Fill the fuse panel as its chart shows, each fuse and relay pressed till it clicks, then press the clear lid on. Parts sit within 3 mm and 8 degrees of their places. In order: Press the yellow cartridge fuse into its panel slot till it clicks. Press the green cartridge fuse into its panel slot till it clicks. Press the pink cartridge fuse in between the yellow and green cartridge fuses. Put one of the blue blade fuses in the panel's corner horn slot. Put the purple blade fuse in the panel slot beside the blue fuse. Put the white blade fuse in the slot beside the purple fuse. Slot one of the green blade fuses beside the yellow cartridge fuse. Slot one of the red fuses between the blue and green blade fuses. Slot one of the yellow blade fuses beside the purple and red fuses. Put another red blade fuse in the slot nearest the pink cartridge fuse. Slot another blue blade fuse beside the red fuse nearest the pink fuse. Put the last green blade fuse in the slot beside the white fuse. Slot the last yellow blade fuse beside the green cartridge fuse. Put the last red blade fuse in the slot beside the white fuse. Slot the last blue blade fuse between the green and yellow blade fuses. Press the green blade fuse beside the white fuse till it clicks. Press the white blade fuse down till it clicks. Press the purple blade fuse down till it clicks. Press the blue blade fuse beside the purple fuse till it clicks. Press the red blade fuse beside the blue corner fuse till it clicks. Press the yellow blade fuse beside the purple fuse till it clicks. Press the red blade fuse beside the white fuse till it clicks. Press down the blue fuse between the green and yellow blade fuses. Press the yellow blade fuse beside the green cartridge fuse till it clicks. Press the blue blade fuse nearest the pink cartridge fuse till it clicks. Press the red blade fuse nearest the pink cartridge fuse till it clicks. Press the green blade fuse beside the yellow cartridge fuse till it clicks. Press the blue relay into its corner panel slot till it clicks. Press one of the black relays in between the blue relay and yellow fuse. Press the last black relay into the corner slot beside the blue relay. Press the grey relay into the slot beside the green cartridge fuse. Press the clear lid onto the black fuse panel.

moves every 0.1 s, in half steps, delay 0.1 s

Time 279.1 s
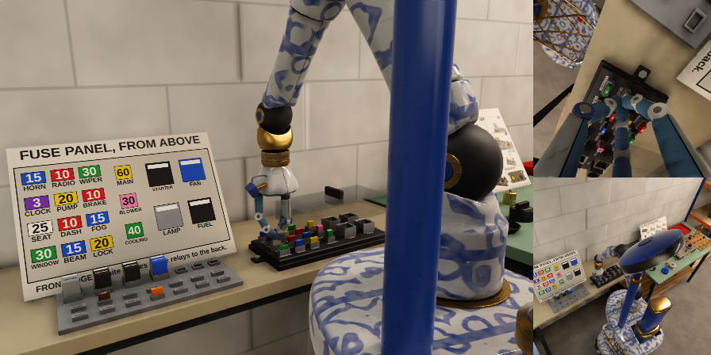C513 R502579458500600500453500588000t500492647i507503647m494503647e531454414

R500522498
R500522500
R501516498t500504497i496498498
hold
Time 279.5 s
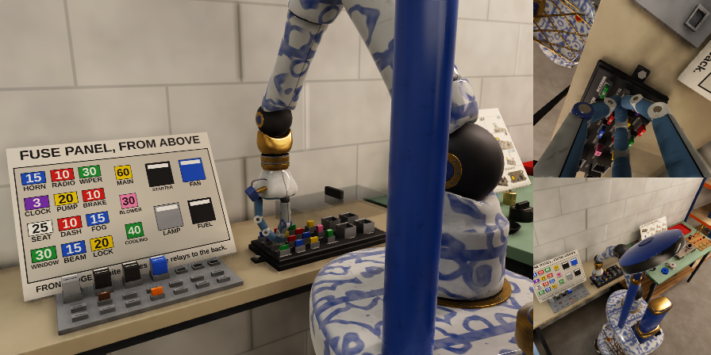C513 R502580459500600500453499588000t500491647i507502646m494502646e530455414

Rm504499498
R501514498t500504498
R501504498
R501494498
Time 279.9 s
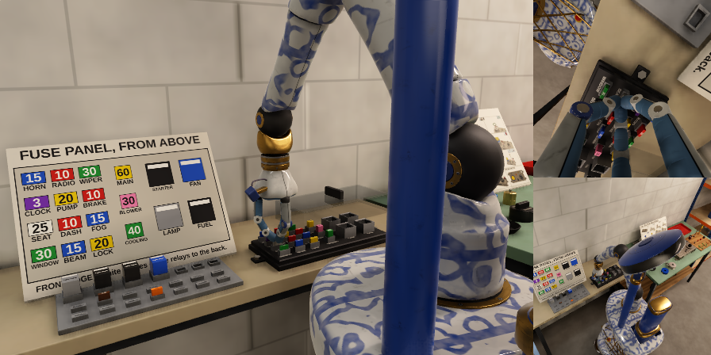C513 R502580459500600500452500588000t500491647i506502646m494502646e531455414

R497488507
R492484516
R483490531
R480498536
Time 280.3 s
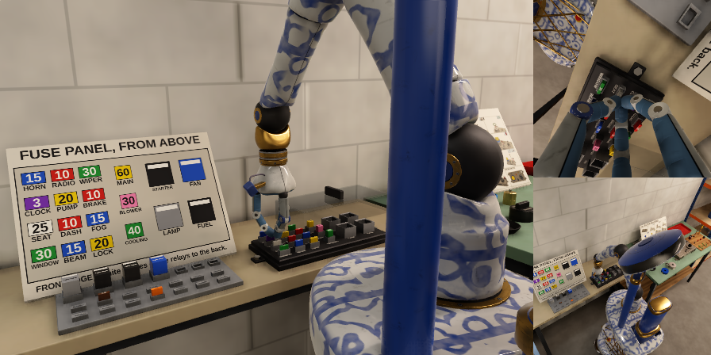C513 R500578462500600500452500588000t500491647i507503646m494503646e530455415

R486510526
R496516509
R500518502
R502522500i496498498
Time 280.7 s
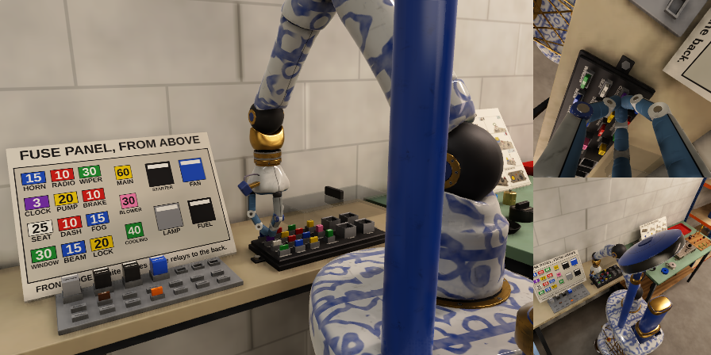C513 R498579465500600500453500588000t500491647i507502646m494502646e528457418

hold
R500514498
Ri497499499
hold
R501512498
R501504498m504499499
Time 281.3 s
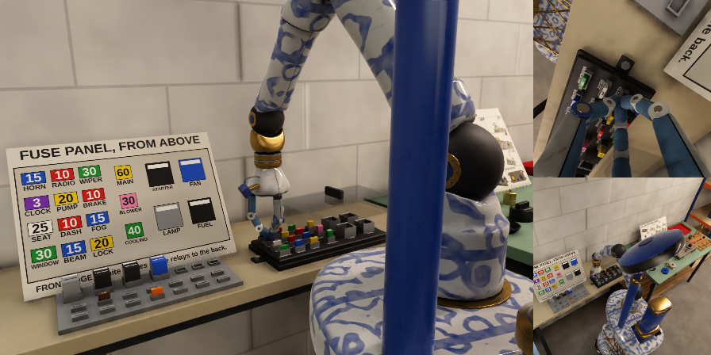C513 R498580465500600500453500588000t500491647i506502645m494502645e528458418

R500494500
R496486507t500503498
R491482514t500503498
R486490526m504498498
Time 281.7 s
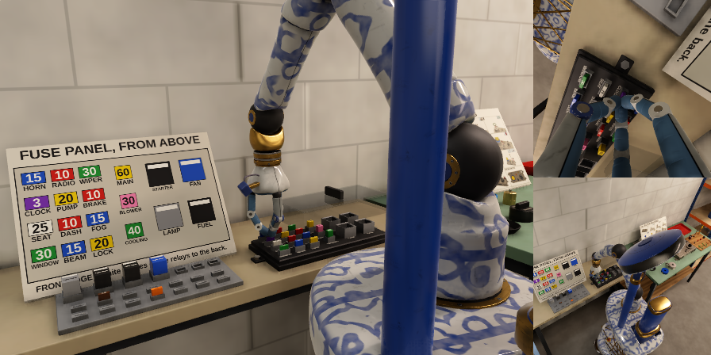C513 R497579466500600500453500588000t500491647i507503646m494503646e528457418

R482500535
R486510526
R496516509
R500518502
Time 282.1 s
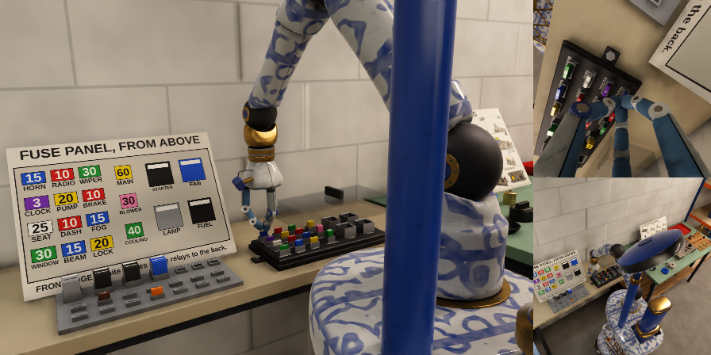C513 R494579471500600499453500588000t500491646i507503646m494502646e526460421

R502520500
R500522500
hold
R501514498
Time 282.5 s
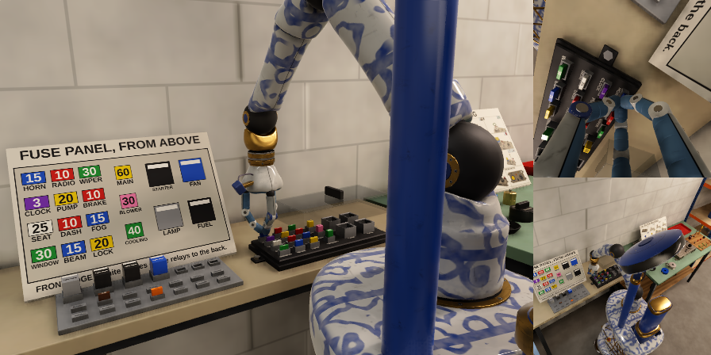C513 R494580472499600500453500588000t500490646i507501645m494501645e525461422

Rm503500499
R501512498
R501504498i497499499
R502494500
R511486504i498499499m503499499
R521482511
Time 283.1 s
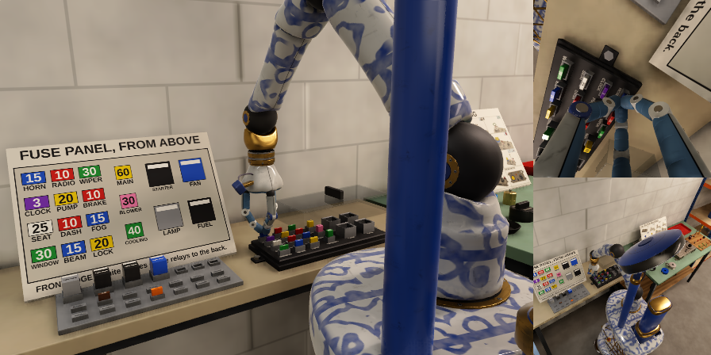C513 R494580472500600500453500588000t500490646i507502646m494502646e526461422

R537490518t500499500i502501501m498501501
R545500524t500502500i500500501m500500501
R533510517
R514516505t500503500i498499500
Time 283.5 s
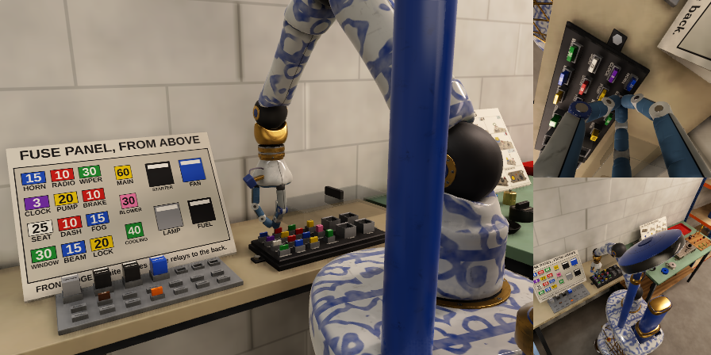C513 R502578476500600500453500588002t500490647i508503647m493503647e530460423

R500518500i499500499m500500499
R500524500t500503497i496498497m503498497
Rt500503498
Rt500503498
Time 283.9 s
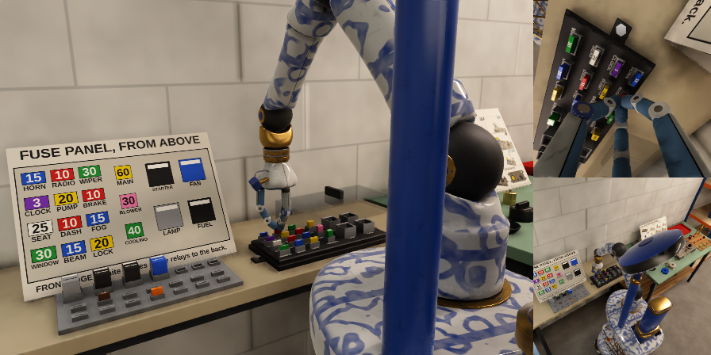C513 R502580476499600500453499588000t500491647i507502646m493502646e529460424

R501514498
hold
R501512498
R500502498
R501492496
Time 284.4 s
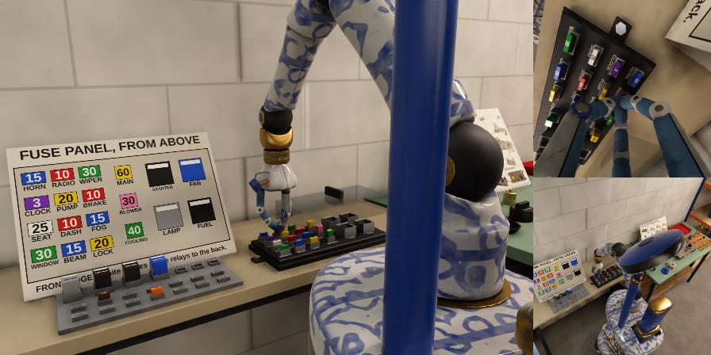C513 R503580477499600500453499588000t500491646i507502645m494502645e529460424

R504486491
R508482482
R516488472m504498499
R520500464
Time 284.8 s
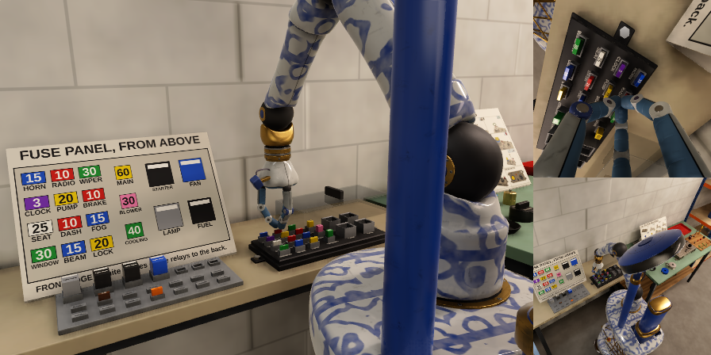C513 R504578474500600500453500588000t500491646i507502645m493503645e532457421

R514510474
R504516491
R500520500
R500520500
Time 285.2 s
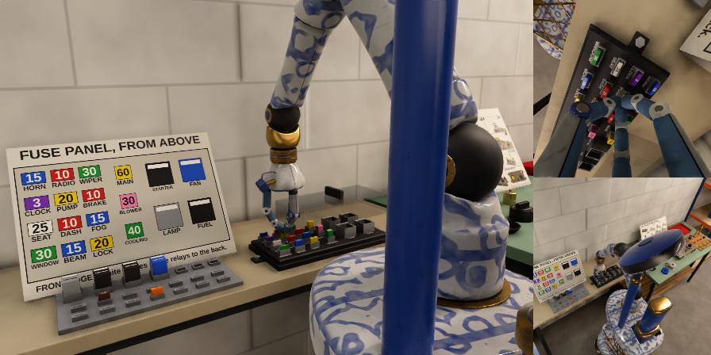C513 R506579470500600500453500588000t500491646i507502645m494502646e532457420

R500520498
hold
hold
R500504498
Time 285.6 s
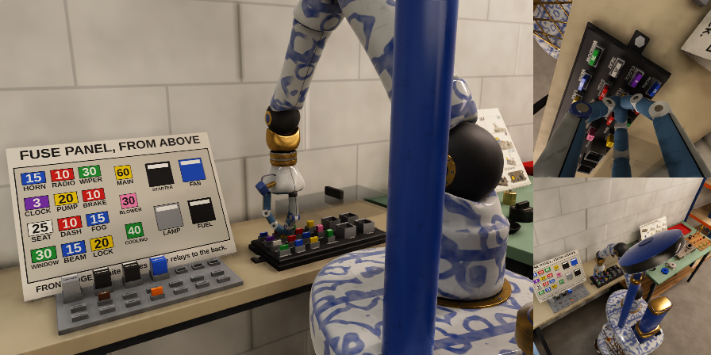C513 R506580470499600501453499588000t500490647i507501645m494501645e532457421

R501492498m502499499
R504486493
R508484484
R516490472
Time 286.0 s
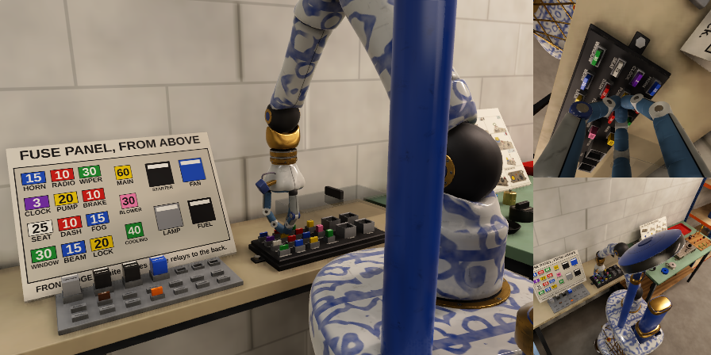C513 R507579469500600500453500588000t500491646i507502645m494502646e533456419

R518498465
R514508474i497498499
R506516490
R500520500
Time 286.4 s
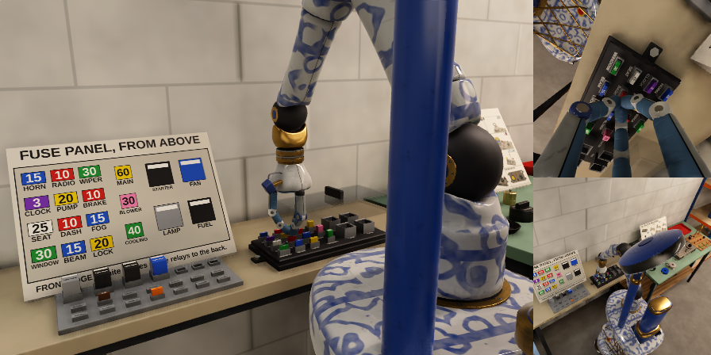C513 R510578463500600500452499588000t500491646i507502646m494502646e535454416

R500520500i497498499m503498499
R502520500
hold
hold
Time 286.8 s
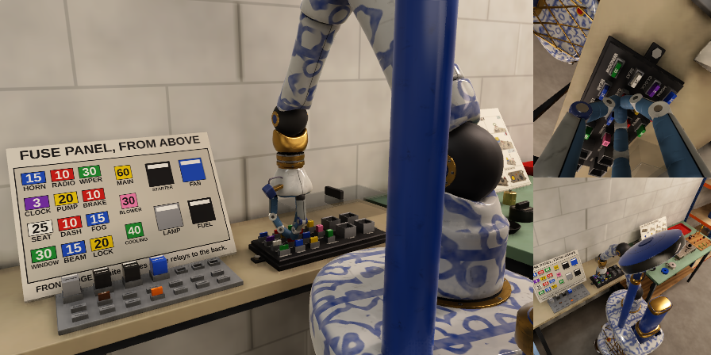C513 R510580463499600500453499588000t500490647i507501645m494501645e534454417

R502504500
R501494498
R504486493
R508482484
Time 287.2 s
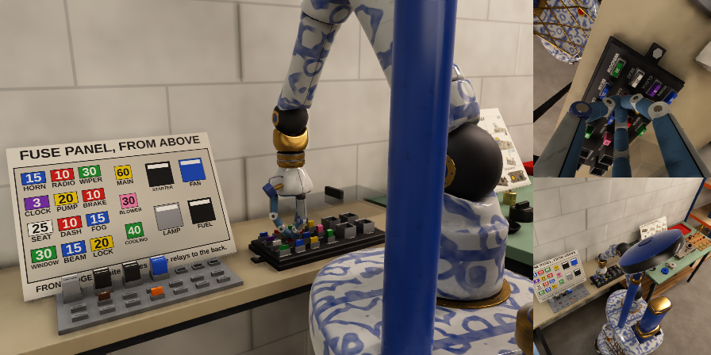C513 R510579463500600500453500588000t500490647i507502646m493502646e535454416

R516490472
R520500464
R514510474
R504516491
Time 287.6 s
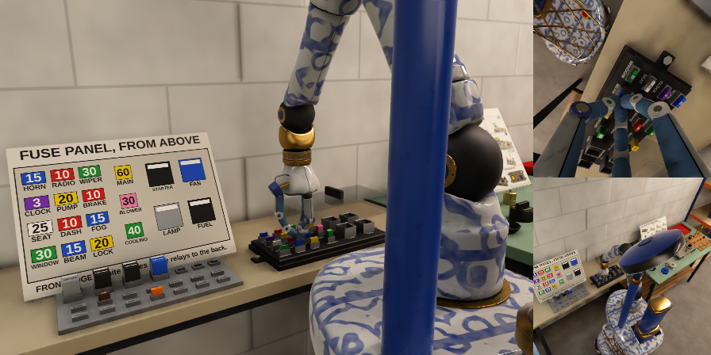C513 R513578457500600500453500588000t500490647i507502646m494502646e538451413

R500520500m504498498
R500522500
Rm503499499
hold
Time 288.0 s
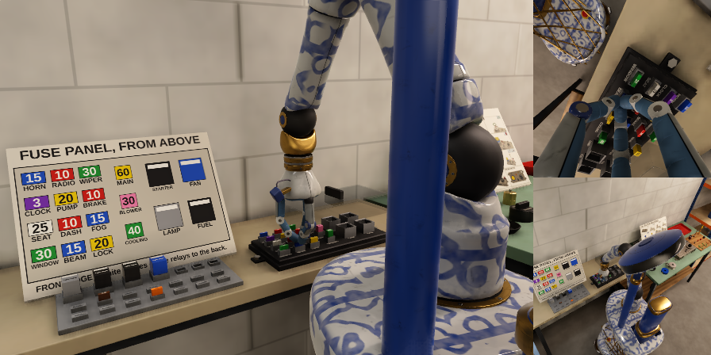C513 R513580457500600501453499588000t500490647i507500645m494501645e537452414

hold
R502504500
R502494500
R509486504
R521482511
R538490520
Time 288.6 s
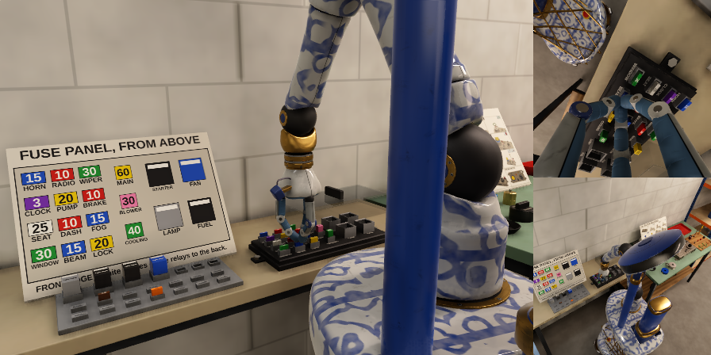C513 R515578457500600500452500588000t500490647i507501646m494502646e539451412

R545500524
R533510517e499506513
R512516507
R500520500m504498498
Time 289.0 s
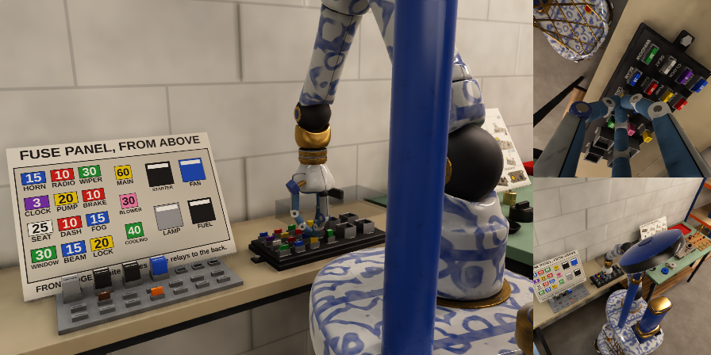C513 R522578461500600500453500588000t500490647i507501646m494502646e541451414

R500518500
R500516500
hold
R501514498m503499499
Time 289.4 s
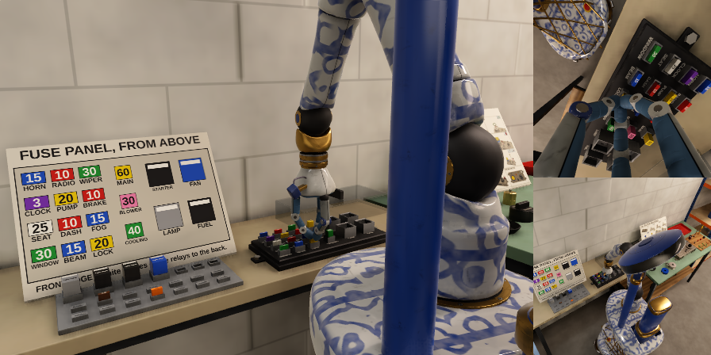C513 R522580462500600501452499588000t500490647i507500645m494501645e539452416

R501514498
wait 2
R501504498
R500494500
R496486507
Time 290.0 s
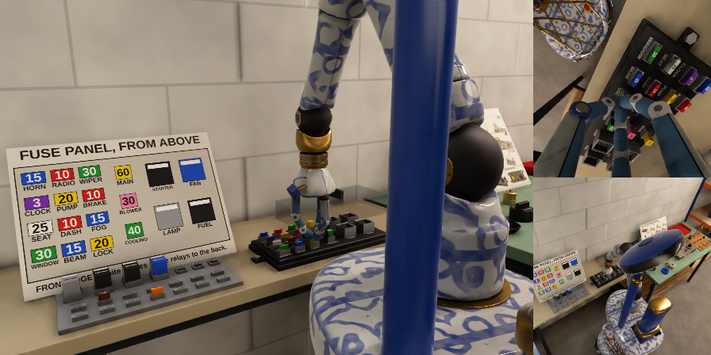C513 R522580462500600500452499588000t500490647i507501645m494501645e539452415

R491484514
R484490528
R480500536
R486510526
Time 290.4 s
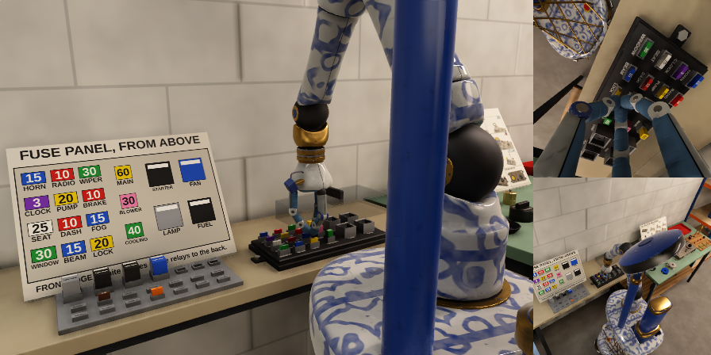C513 R520578465500600500453500588000t500490647i507501646m494502646e539452415

R496516509
R500518502
R500522500
hold
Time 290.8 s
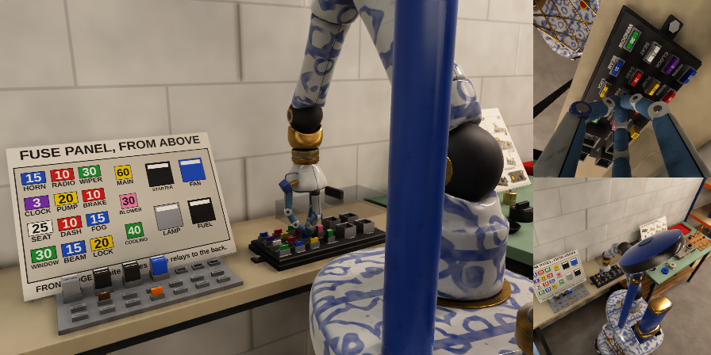C513 R518579468500600500452500588000t500490647i507501645m494501645e537454419

R501514498
hold
hold
R501504498
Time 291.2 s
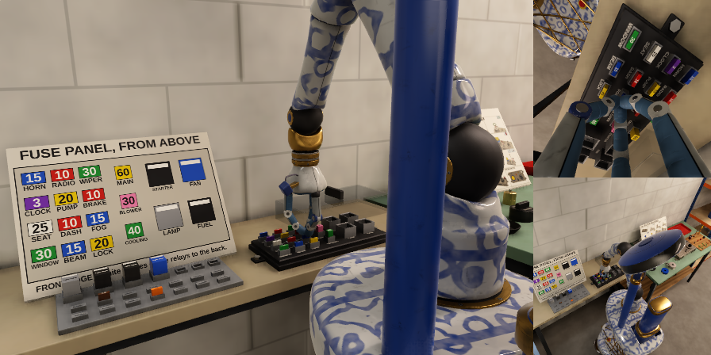C513 R518580468500600501453499588000t500490647i507500645m494501645e537455419

R500494500
R496486507
R492482516
R486490528
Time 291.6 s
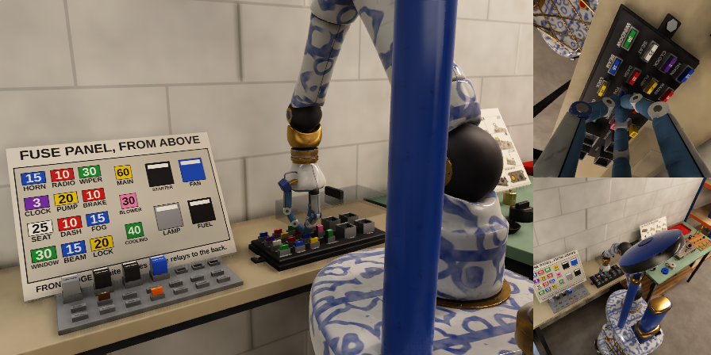C513 R517578470500600500453500588000t500490647i507501646m494502646e537454419

R482500535
R486510526
R494516510
R500520500
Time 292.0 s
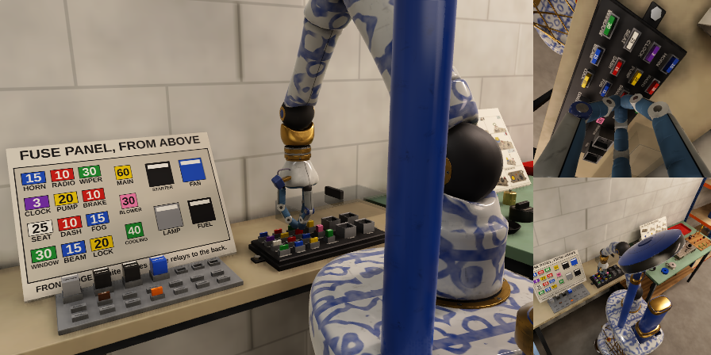C513 R515579475500600500453500588000t500490647i507501646m494502646e535457422

R501520498
R501520498m503498499
R501514498
hold
hold
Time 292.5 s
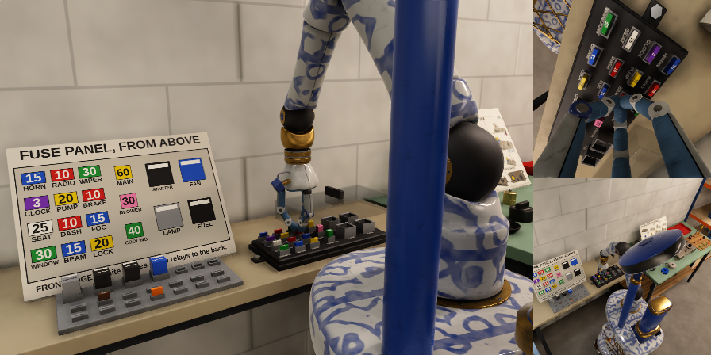C513 R514580475499600501453499588000t500490647i507500645m494501645e534457423

R501504498
R502494500
R497486507
R492482516
R484490528
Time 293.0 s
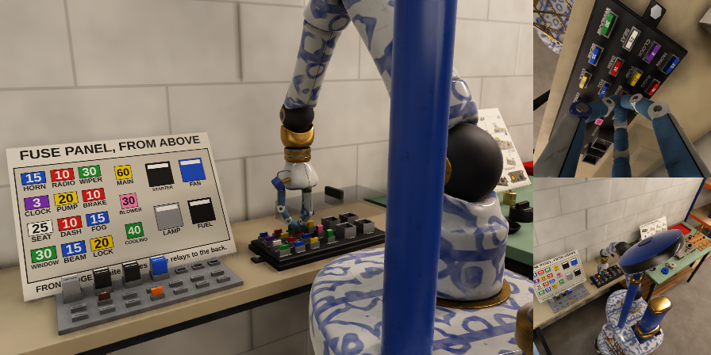C513 R514579475500600500453500588000t500490647i507501646m494502646e535457422

R482500535
R487510524
R496516509
R500520500
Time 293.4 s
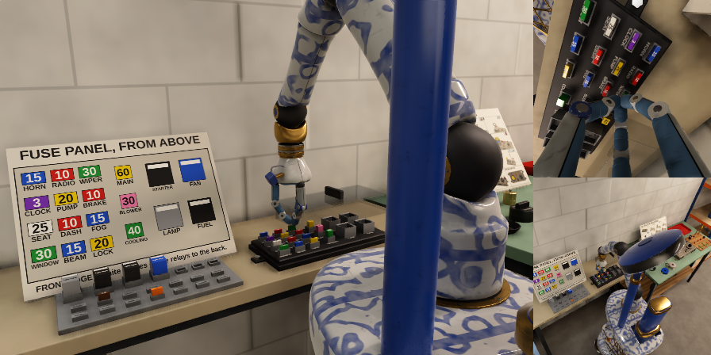C513 R511579481500600500453500588000t500490647i507501646m494502646e533460425

R500520500
R500520498
hold
R501514498
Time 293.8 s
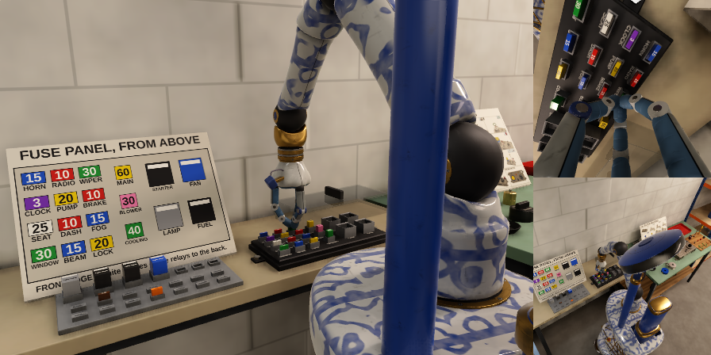C513 R511580481500600500453499588000t500489647i507500645m494500645e532460427

hold
R501512498t500504498i498500499m502500499
R501502498t500498499i504503501m497503501
R501490498t500487500i514509502m486509502
R500474498t500481500i520512502m479512502
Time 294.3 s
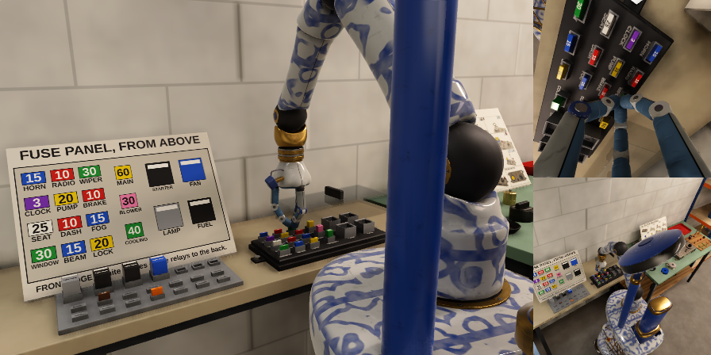C513 R511580481500600500453500588003t500488646i508502645m493502645e532460426

R495462495t500483500i517511501m482511501
R473458482
R447460465t500497500i504504500
R427472449m499502500
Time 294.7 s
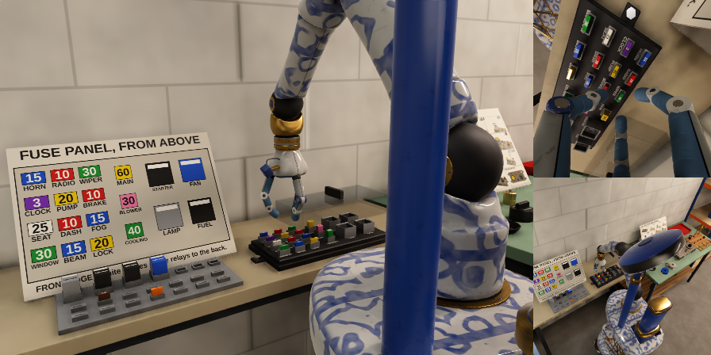C513 R505572477500600500452500588045t500469646i527514647m473514647e533457420

R417486443i500501500
R410496439
R410498439i499500500
R410500439t500501500m501500500
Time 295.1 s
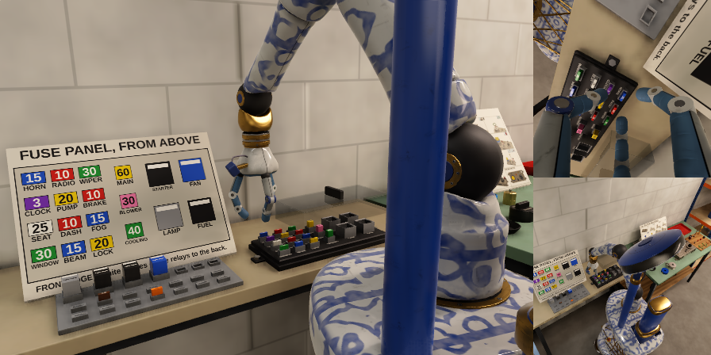C513 R489570466500600500453500588045t500469647i527514647m473515647e529456415

R410500441
R408500439e459512473
R410500439
R410500439
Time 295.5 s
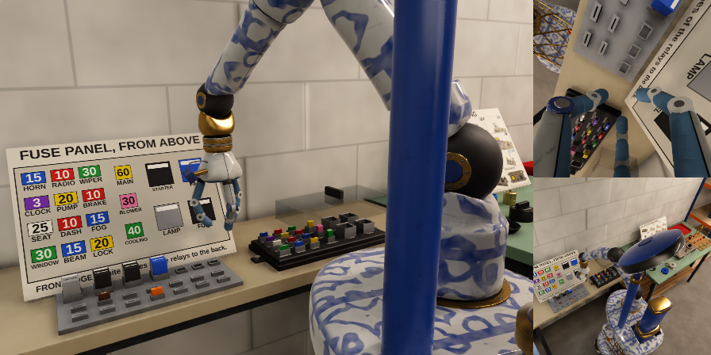C513 R468570451500600500453500588044t500470647i526514647m474515647e519459409

R412500440
R413502442
R420508447
R434516456
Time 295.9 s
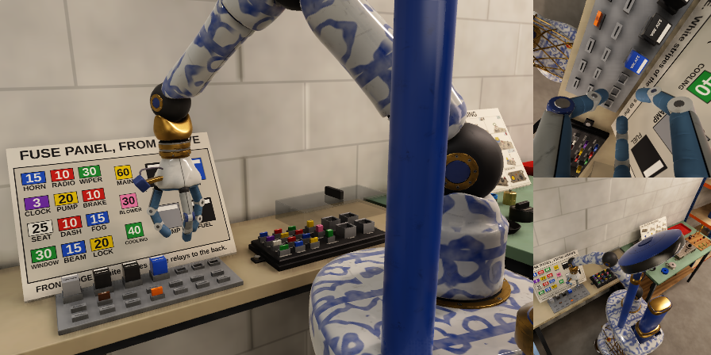C513 R450570439500600500453501588044t500470647i526514647m474515647e510464405

R451524466
R473524482
R490522494
R500514498
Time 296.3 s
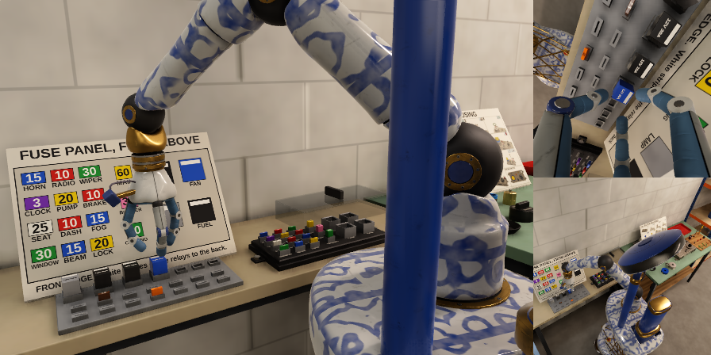C513 R443575434500600500453501588044t500470647i526514647m474515647e505468403

hold
hold
hold
R500512502t500505500i495498500m505498500
R499526502
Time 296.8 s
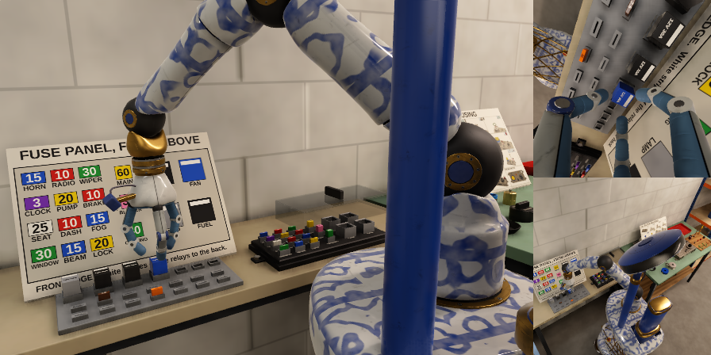C513 R443576434500600500453500588043t500471647i526514647m474515647e504469404

R498528500t500505500i495498500m505497500
R500520500t500505500i495497500m505497500
R502510500t500505500i495497500m504497500
Rt500505500i499500500m500500499
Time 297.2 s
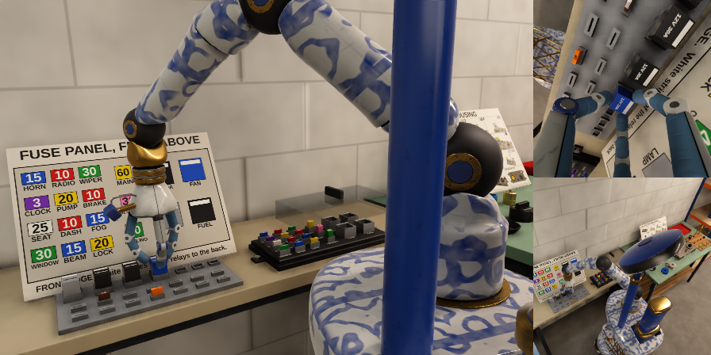C513 R443581434500600499453500588032t500477647i521512647m479512647e503470405

Rt500505500m499501499
Rt500503498i493497497m507497497
Rt500507496i486492493m515492494
Rt500511494i480488490m521488490
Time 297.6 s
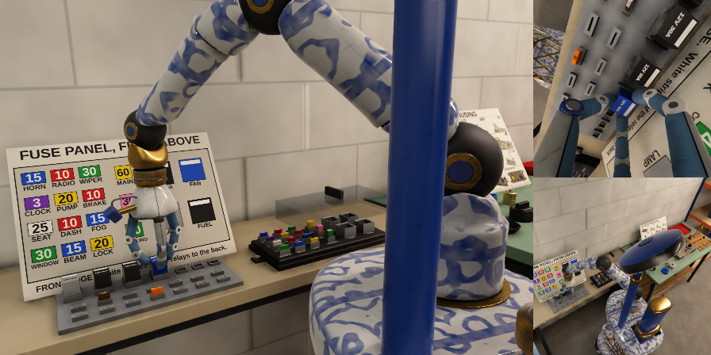C513 R443581434500600499453500588028t500481646i520512647m480512646e502471405

Rt500508497i485493494m515492494
R500496500i485494494m514494495
R500482500i485495494
R502464501m514494494
